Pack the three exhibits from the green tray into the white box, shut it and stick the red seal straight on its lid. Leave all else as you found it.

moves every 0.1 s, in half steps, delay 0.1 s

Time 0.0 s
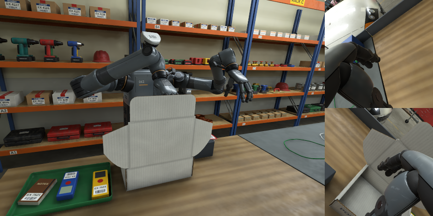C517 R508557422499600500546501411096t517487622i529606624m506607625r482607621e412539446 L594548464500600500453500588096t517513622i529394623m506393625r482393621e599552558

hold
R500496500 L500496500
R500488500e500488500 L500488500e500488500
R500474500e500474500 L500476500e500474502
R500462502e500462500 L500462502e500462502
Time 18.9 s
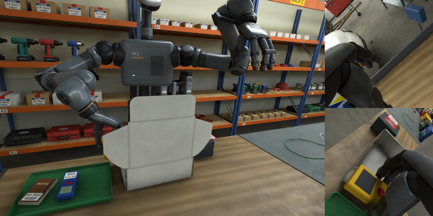C517 R457579394502600493593500537045t517516624i526577625m506578624r485577621e374532448 L568505394500600500480500598096t517513622i529394623m506393625r482393621e599510483

R597508520500504498500
R609518511
R617518512
R617512514
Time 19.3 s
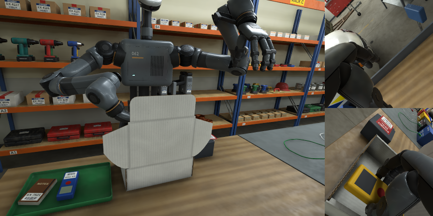C517 R478580398502600494594500534045t517516624i526577625m506578624r485577621e383537443 L568506394500600500479500598096t517513622i529394623m506393625r482393621e599510483

R613506519
R600500522
R578496520
R553494515
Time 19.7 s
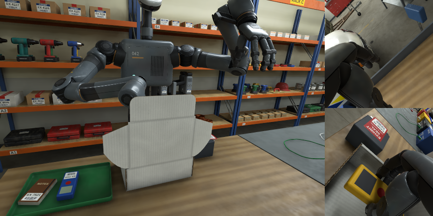C517 R501582403502600494594500534045t517516624i526577625m506578624r485577621e399541436 L568506394500600500479500598096t517513622i529394623m506393625r482393621e599510483

R525496509
hold
hold
hold
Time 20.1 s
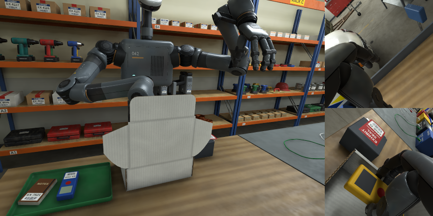C517 R506581404503600493594500534045t517516624i526577625m506578624r485577621e404542434 L568506394500600500479500598096t517513622i529394623m506393625r482393621e599510483

R498516500
R494536499500502500500
R494552501
R496558502
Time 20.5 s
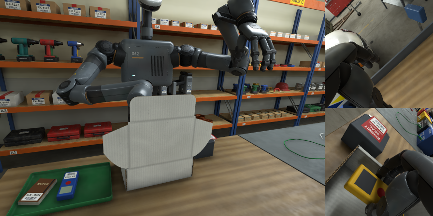C517 R505586404503600493594500533045t517516624i526577625m506578624r485577621e404543435 L568506394500600500479500598096t517513622i529394623m506393625r482393621e599510483

R498560500
R498560500
R500550500
R500540502
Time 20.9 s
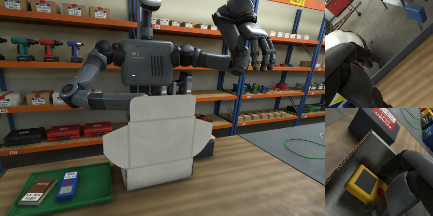C517 R505599404503600494594500534045t517516624i526577625m506578624r485577621e404547438 L568506394500600500479500598096t517513622i529394623m506393625r482393621e599510483

R500530502
R498524500t500514498i500492499m500496500r500498500
R500514500t500505500i500497500m500499500r500499500
Rt500499500i500501500m500501500r500501500
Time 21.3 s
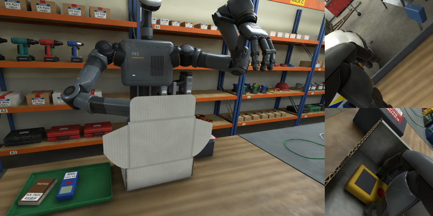C517 R505605404503600493594500533045t517516624i526577625m506578624r485577621e406549440 L568506394500600500479500598096t517513622i529394623m506393625r482393621e599510483

Rt500499500i500502500r500502500
Rt500499500i500502500m500502500r500503500
Rt500498500i500503500m500503500r500503500
Rt500497500i500505500m500504500r500504500
Rt500497500i501506500m500502500
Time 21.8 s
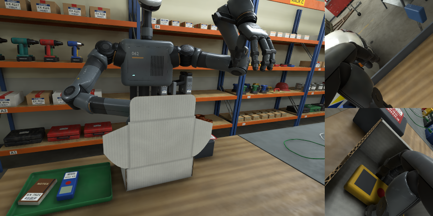C517 R505605404503600493594499533050t516513624i526579625m506580624r484580621e406549440 L568506394500600500479500598096t517513622i529394623m506393625r482393621e599510483

hold
Rt500499500i500505500
hold
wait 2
R498482500
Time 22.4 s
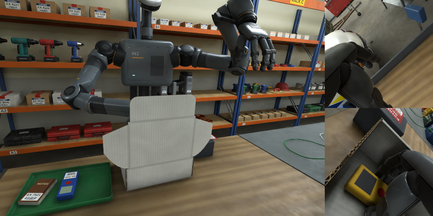C517 R505606404503600493594499533056t516510624i527583624m506582624r484583621e406549440 L568506394500600500479500598096t517513622i529394623m506393625r482393621e599510483

R494464499
R490452495i500499500
R481450492i500497500m500501500
R465444487
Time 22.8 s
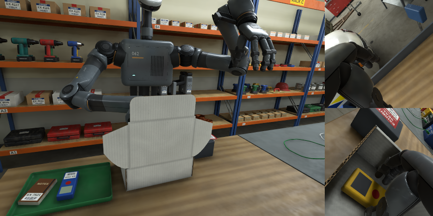C517 R504599404503600493594500533057t516510624i527585625m506582624r484583621e404548439 L568506394500600500479500598096t517513622i529394623m506393625r482393621e599510483

R444440480t500499500i500499500m500502500r500502500
R420442472i500501500
R403450466
R393462463502502500500
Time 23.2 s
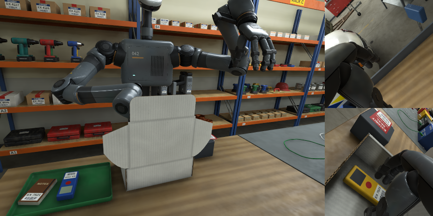C517 R493587399503600493594500533057t516510624i527583625m506583624r484584621e395542439 L568506394500600500479500598096t517513622i529394623m506393625r482393621e599510483

R389472461502506500500
R388480459500506502500
R388486459500506502500
R387492461502508500500e453466524
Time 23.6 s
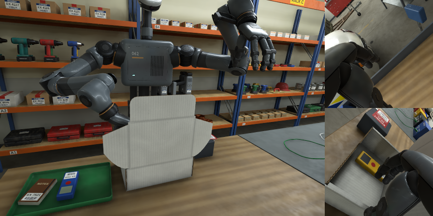C517 R469580391503600493595500530058t516510624i527584625m506584624r484584621e381535444 L568506394500600500480500598096t517513622i529394623m506393625r482393621e599510483

R385500461502508500500
R386508459500508502500
R390516459500508502500
R397526464
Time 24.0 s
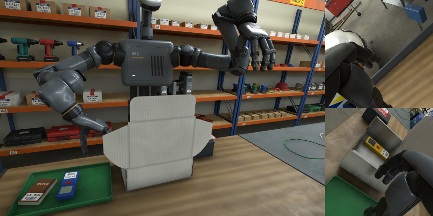C517 R445580382502600493597500525058t516510624i527584625m506584624r484584621e372529449 L568506394500600500479500598096t517513622i529394623m506393625r482393621e599510483

R411534469
R438540478
R467538487
R488524495
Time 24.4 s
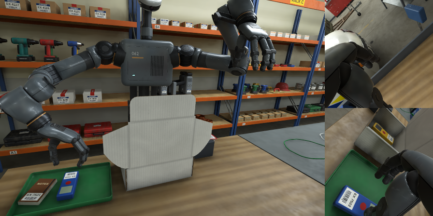C517 R426587375502600493597500523058t516510624i527584625m506584624r484584621e371529451 L568506394500600500479500598096t517513622i529394623m506393625r482393621e599510483

hold
hold
R500498502
R500502500
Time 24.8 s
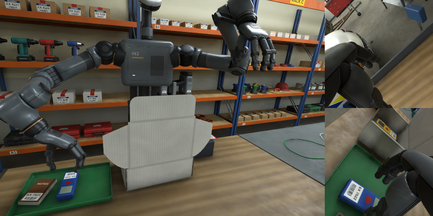C517 R424590374501600493597500523058t516510624i527584625m506584624r484584621e372530450 L568506394500600500479500598096t517513622i529394623m506393625r482393621e599510483

R502518498500498500500
R506532499500496500500
R508542499500494500500
R506544499500494500500
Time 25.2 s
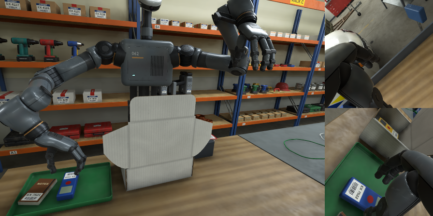C517 R425593374501600493597500525058t516510624i527584625m506584624r484584621e373532450 L568505394500600500479500598096t517513622i529394623m506393625r482393621e599510483

R504540498
R502534500500498500500
R500530502
R500526500
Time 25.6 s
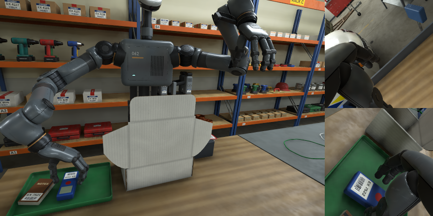C517 R426602374502600494596500527058t516510624i527584625m506584624r484584621e377536448 L568506394500600500479500598096t517513622i529394623m506393625r482393621e599510483

R500516500
R500506500
hold
Rt501503500i500497500m500498500r500497500
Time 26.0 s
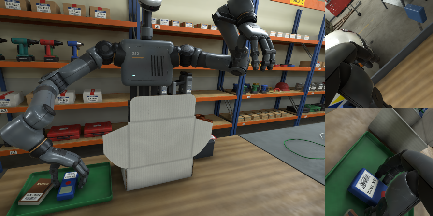C517 R426605374502600493596500528058t516510624i527584624m506584624r484584621e378537448 L568505394500600500479500598096t517513622i529394623m506393625r482393621e599510483

Rt501508500i499491500m500492500r501492500
Rt500512500i499488500m500488500r501488500
Rt500511500i499488500m500489500r501489500
Rt500506499i500497500m500499500r500496500
Rt501512498i500497499m500500499r500498500
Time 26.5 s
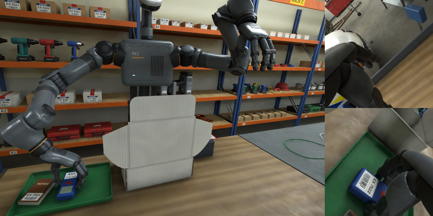C517 R426605374502600493596500528043t517516624i526576625m506575625r485574621e378537448 L568506394500600500479500598096t517513622i529394623m506393625r482393621e599510483

Rt501519496i500494499m500498499r500498499
hold
Rt501518497i499489499m500493499
hold
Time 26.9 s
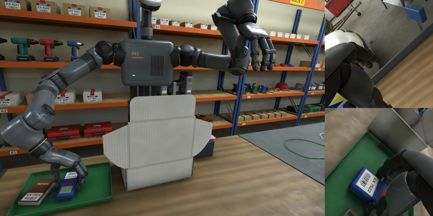C517 R426605374502600494596500528041t517519623i526576624m506576624r485575621e378537448 L568506394500600500479500598096t517513622i529394623m506393625r482393621e599510483

hold
R500486500
R504466502
R514448505e482476502
R529440513
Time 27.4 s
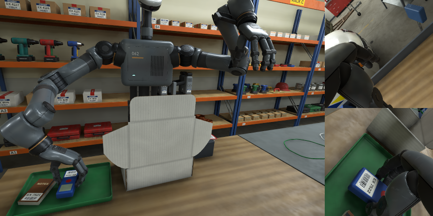C517 R426602374502600494596500527041t517518624i526575625m506575625r485575621e377536449 L568506394500600500479500598096t517513622i529394623m506393625r482393621e599510483

R552434521500498500500
R573432529500496500500
R589440537500496500500
R597452540500494500500
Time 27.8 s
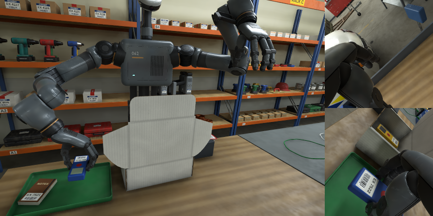C517 R436589378502600493596500529041t517518624i526575625m506575625r485575621e374532449 L568505394500600500479500598096t517513622i529394623m506393625r482393621e599510483

R603466540500494498500
R607474541500496498500
R609484539500496500500
R609492537
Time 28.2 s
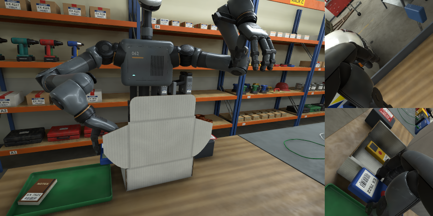C517 R458581387502600494595500532041t517518624i526575625m506575625r485575621e378533446 L568506394500600500479500598096t517513622i529394623m506393625r482393621e599510483

R603500534
R595504534
R572506525e534510481
R549504517
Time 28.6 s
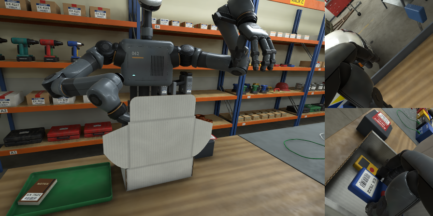C517 R480581395502600494594501533041t517518624i526575625m506575625r485575621e388538440 L568506394500600500479500598096t517513622i529394623m506393625r482393621e599510483

R523502508
R508500503
hold
hold
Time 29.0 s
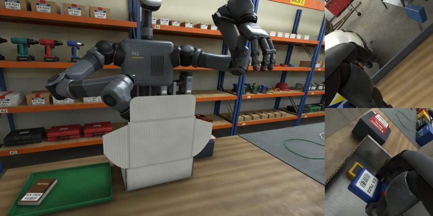C517 R487581397502600493594500533041t517518624i526575625m506575625r485575621e391538438 L568506394500600500479500598096t517513622i529394623m506393625r482393621e599510483

R498518502
R498536502
R498552502
R498558500
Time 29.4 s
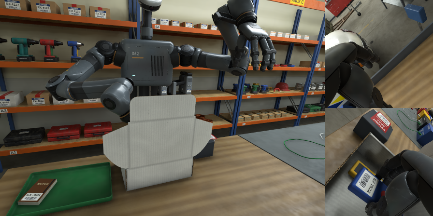C517 R487585397502600494594500534041t517518624i526575625m506575625r485575621e391540439 L568506394500600500479500598096t517513622i529394623m506393625r482393621e599510483

R498562500
R498560500
R500550500
R502540502
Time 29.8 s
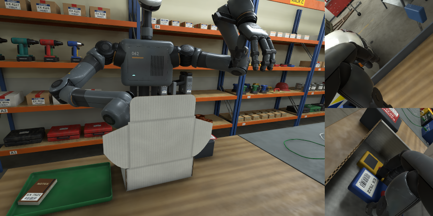C517 R486598397502600494594500533041t517518624i526575625m506575625r485575621e393544441 L568506394500600500479500598096t517513622i529394623m506393625r482393621e599510483

R500530502
R498524500t500514498i500493499m500496499r500498500
R500512500t500505500i500498500m500499500r500499500
Rt500499500i500501500m500501500r500501500
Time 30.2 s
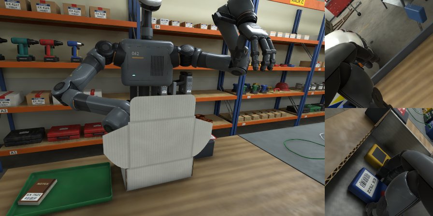C517 R487605397502600494594500533041t517517624i526575625m506575625r485575621e394546443 L568506394500600500479500598096t517513622i529394623m506393625r482393621e599510483

Ri500502500m500502500r500502500
Rt501499500i500503500m500502500r500502500
Rt500499500i500503500m500503500r500503500
Rt500496500i500505500m500504500r500504500
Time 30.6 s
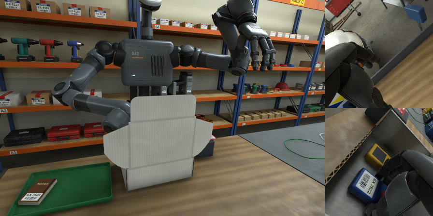C517 R487605397503600493594500533045t517515624i526576625m506577625r485576621e394546443 L568506394500600500479500598096t517513622i529394623m506393625r482393621e599510483

Ri501506500
Rt500498500
R500504502i500505501
Ri500504501
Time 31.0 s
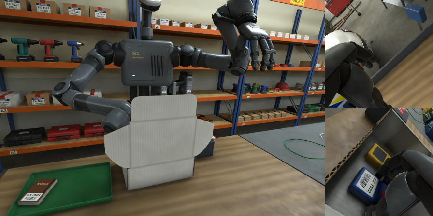C517 R487606397503600493594500533052t517512624i527580624m506580625r484580621e394546443 L568506394500600500479500598096t517513622i529394623m506393625r482393621e599510483

hold
Ri500503500
hold
hold
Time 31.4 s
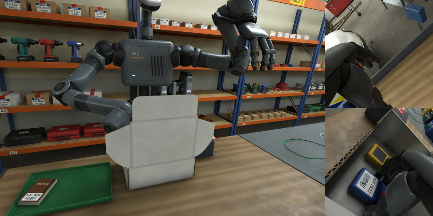C517 R487605397503600493594499533053t517512624i527582625m506581625r484580621e394546443 L568505394500600500479500598096t517513622i529394623m506393625r482393621e599510483

R498486500i500501500
R496466500
R496450498i500498500
R492444497i500497500r500501500
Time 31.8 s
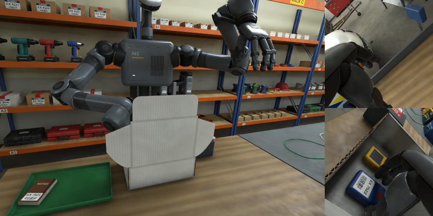C517 R486601397503600493594500533054t517512624i527584625m506581625r484580621e393545442 L568506394500600500479500598096t517513622i529394623m506393625r482393621e599510483

R480430494t500501500
R465420490t500497500i500502500m500504500r500505500
R437424482500506500500t500492500i501508500m500508500r499509500
R412438473500514500500m500508500
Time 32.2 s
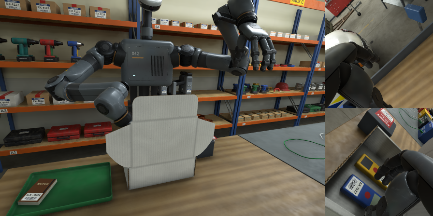C517 R481586395502600493594500533054t517511624i527582625m506582625r484583621e389540441 L568506394500600500479500598096t517513622i529394623m506393625r482393621e599510483

R393468467502518500500
R385494463502522500500
R383514462502522502500
R383524462500522502500
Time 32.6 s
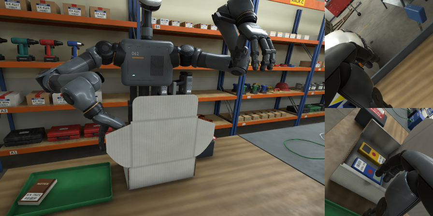C517 R458580388501600493598500519068t517504624i527589625m506589625r484589621e376533448 L568505394500600500480500598096t517513622i529394623m506393625r482393621e599510483

R385526461500520500500e462478534
R385526463500516500500
R383522462500512500500
R385518463500510500500
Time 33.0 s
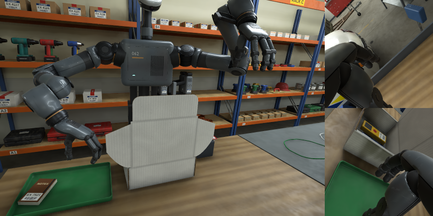C517 R433586380500600493600500506068t517504624i527589625m506589625r484589621e368529455 L568506394500600500479500598096t517513622i529394623m506393625r482393621e599510483

R391516465
R401516468
R424516476
R451516485
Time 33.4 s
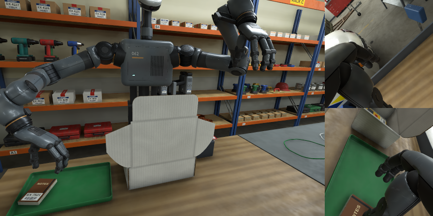C517 R410589372501600493600500502068t517504624i527589625m506589625r484589621e367528456 L568505394500600500479500598096t517513622i529394623m506393625r482393621e599510483

R477510492
R492502497
hold
hold
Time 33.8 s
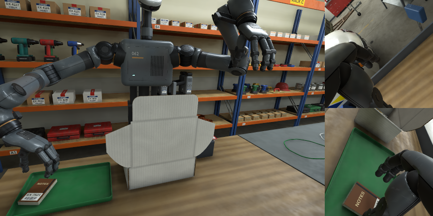C517 R405591370500600493600500502068t517504624i527589625m506589625r484589621e368529455 L568506394500600500479500598096t517513622i529394623m506393625r482393621e599510483

R500516496t500502500i500498500m500498500r500498500
R501534492i500499500m500499500
R503544492500502500500t500509500i500496500m500497500
R503544492t501500500i500501500m500499500
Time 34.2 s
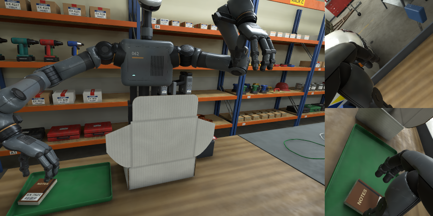C517 R406595369500600493600500502066t517506624i527588625m506588625r484588621e369530454 L568505394500600500479500598096t517513622i529394623m506393625r482393621e599510483

R500538496t500506500i500496500m500497500
R500532498t500497500i500500499m500501500
R500530502m500501500
R500526502i500501500m500501500
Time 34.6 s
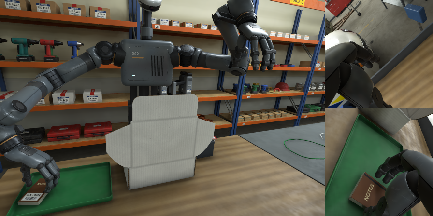C517 R406604368500600493600500501060t517509624i527585625m506586625r484588621e372534453 L568506394500600500479500598096t517513622i529394623m506393625r482393621e599510483

R500516500
R500508500
R500508500t500504500i499494500m500494500r500494500
Rt500510500m500489500r501489500
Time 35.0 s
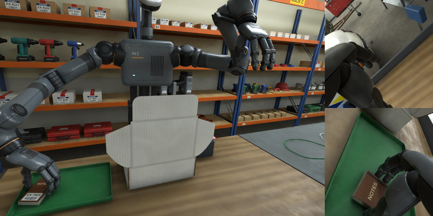C517 R406605368501600493600500501063t517507624i527586625m506587625r484587621e373535452 L568505395500600499479500598096t517513622i529394623m506393625r482393621e599510483

Rm500495500r501494500
Ri499495500m500495500r500495500
Rt500498499i499495500m500501499r500500499
hold
Rt500498500
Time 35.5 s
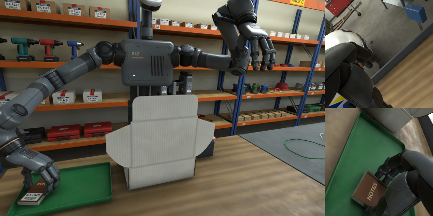C517 R406605368500600493600500501056t517510624i527583624m506581625r484580621e373535452 L568506394500600500479500598096t517513622i529394623m506393625r482393621e599510483

Ri500495500r500500501
Rr500500501
hold
Rt500503500i500498500
Rt501511500i500495500m500498500r500499500
Rt501518499i499491500m500496500r500498500
Rt501519498i499489499m500495500r500497500
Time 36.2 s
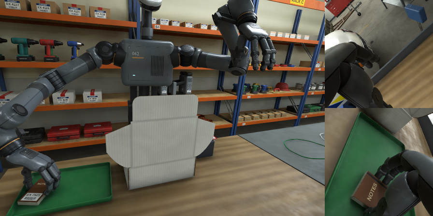C517 R406605368501600493600499501057t516509624i527582624m506581624r484580621e373535452 L568505394500600500479500598096t517513622i529394623m506393625r482393621e599510483

Rt501518498i499487499m500494500
Rt501518498i499486499m500492499r500496499
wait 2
R500490502e492488501
R504472504e483480504
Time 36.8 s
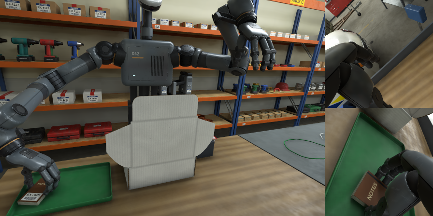C517 R406605368501600493600499501053t517511624i527580625m506580625r485578621e373535452 L568505394500600500479500598096t517513622i529394623m506393625r482393621e599510483

R518454506
R535446513
R560440524500494500500
R581442532500488500500
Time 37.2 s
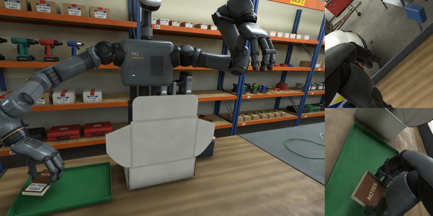C517 R411596371500600493600500502053t516511624i527580625m506580625r485577620e370531454 L568505394500600500480500598096t517513622i529394623m506393625r482393621e599510483

R597452536500484500500
R603460536500482500500
R607468539500480500500
R609472539502480500500
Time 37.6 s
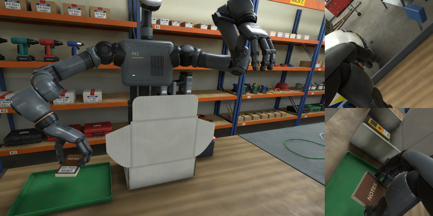C517 R432586379500600493599501514053t516511624i527580625m506580625r485577620e369530454 L568506394500600500479500598096t517513622i529394623m506393625r482393621e599510483

R609478539502480500500e527508471
R611482539500482498500
R611486539500486498500
R611488539500488498500
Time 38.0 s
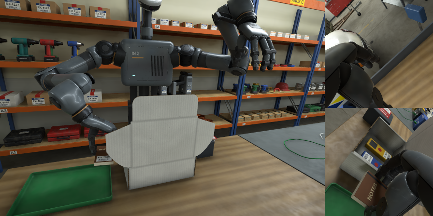C517 R456581388501600494596501528053t516511624i527580625m506580625r485577620e375532448 L568506394500600500479500598096t517513622i529394623m506393625r482393621e599510483

R611492539
R611496539
R611498539
R610500541500498500500
